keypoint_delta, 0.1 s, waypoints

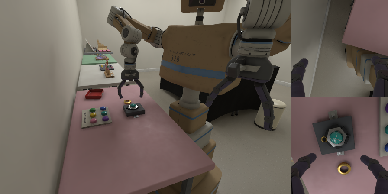R -76 316 726, 0 100 1, -99 0 -12, 92, tips 0 -56 146, 0 52 147. L 242 192 339, 0 100 0, -63 0 78, 126, tips 0 75 146, 0 -74 147. Base. Camera 397, 1 41 91, 100 -1 0

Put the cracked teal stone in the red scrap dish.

R510501476484500496518500500t500507500i500488500 L500500500 B500500500
